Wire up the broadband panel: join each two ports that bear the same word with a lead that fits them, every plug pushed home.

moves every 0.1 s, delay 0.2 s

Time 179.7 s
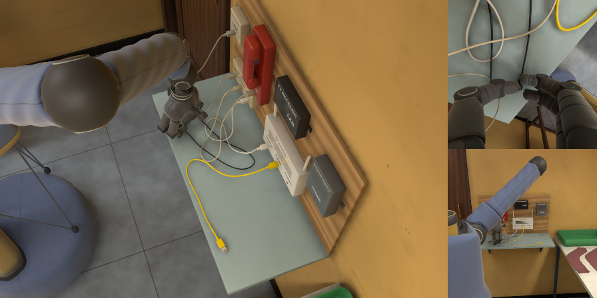C557 R469801465491599508433500426003t500483659i515505660m485512660e443647375

Rt500504501m500496501
Rt500505500
Rt500502499i500498500m500498499
Rt500504497i500496498m500497498
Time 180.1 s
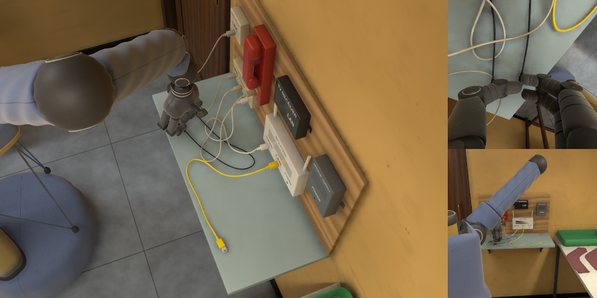C557 R469798465491599508433500426000t500488659i515506660m485508660e442646375

Rt500502498i500498498m500498498
Rt500496500i500505500m500505500
R499497500t500489501i500514501m500513501
Rt500486502i500515501m500515501
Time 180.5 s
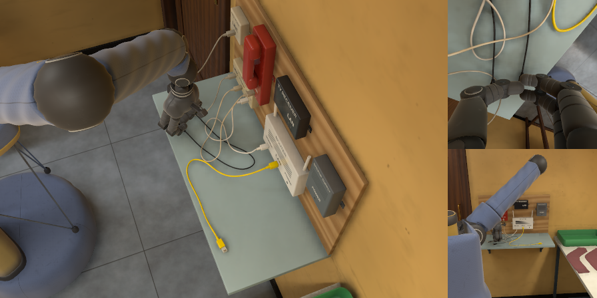C557 R469798465491599508433500426000t500491657i515505659m485506659e442646375

R499496500t500490501i500512501
R498496500i500506500
R498496500
hold
